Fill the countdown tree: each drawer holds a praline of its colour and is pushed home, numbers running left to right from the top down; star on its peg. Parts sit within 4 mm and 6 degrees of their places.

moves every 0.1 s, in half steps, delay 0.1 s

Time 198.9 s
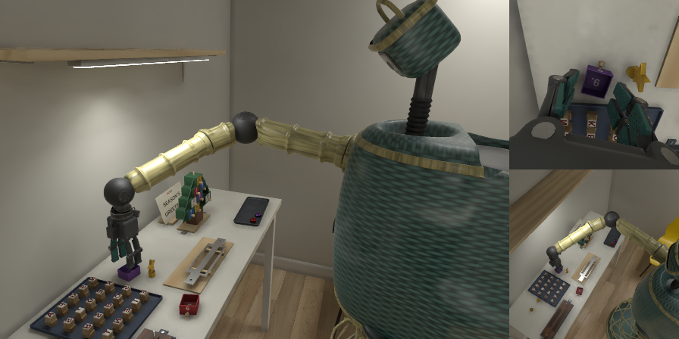C520 R401665482500600500586500450058e492571550

R507532498e499520502
R506536499e499522502
R500526500
R500522500
R501516498
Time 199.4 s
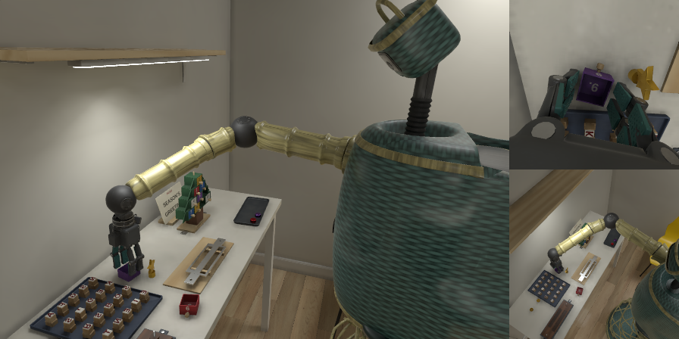C520 R402673482500600500586500450058e491576550

R500512500
R500506500
R500502500
R500500500500500500485
hold
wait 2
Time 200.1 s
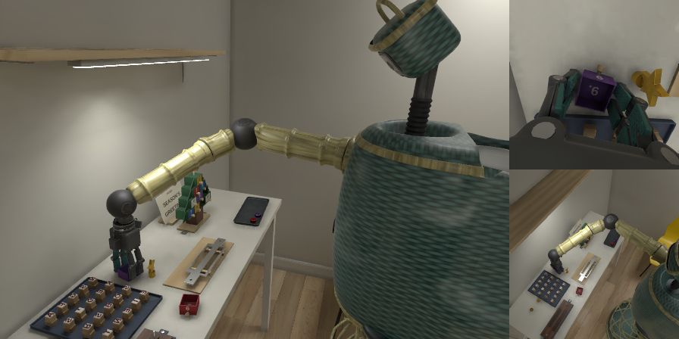C520 R401675482500600500586500450058e491577550

hold
hold
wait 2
R501500498500500500495
hold
hold
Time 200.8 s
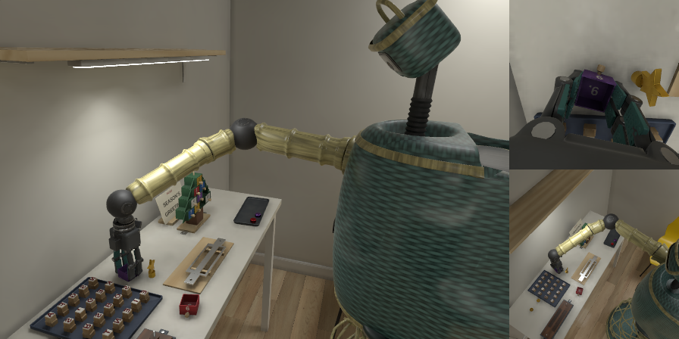C520 R402675481500600500586500450047e491577550

hold
R500478500
R505452504500502500500e507474510
R518428516500510500500e519454527
R534420531500518500500e531444544
R553430549500526500500e545444563
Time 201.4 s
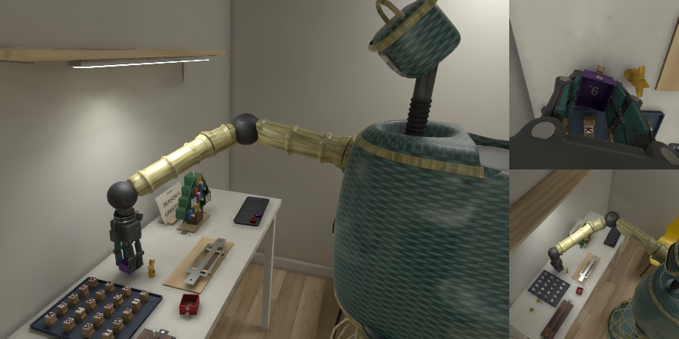C520 R405661485499600500583501444047e495567556

R568450562500534500500e555456576
R575470570500540497500e561462578
R581484572500542497500e565466576
R582492573500542497500e570476576
R583500576500542497500e572480573
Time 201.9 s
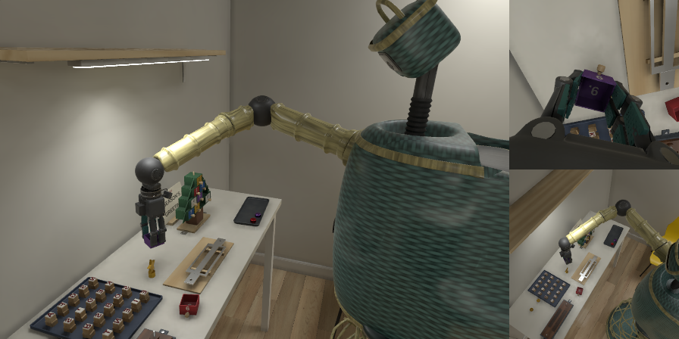C520 R424653501499600500560501420047e513557577

R580502577500542497500e573482569
R581504575501544498500e576486566
R581504575500544500500e581488565
R581504578498542499500e585492563
R577502580500542497500e586494559
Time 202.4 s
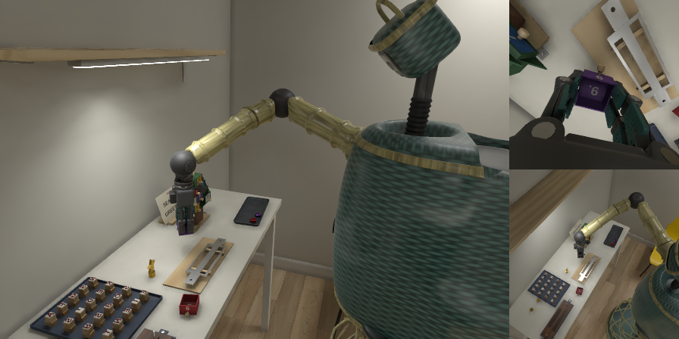C520 R446654522499600500524500403047e535553595

R577504580501544498500e587498554
R571504582501544498500e589500551
R567506587501542498500e590502547
R552514593500540497500e582510541
R534526590500534500500e567516531
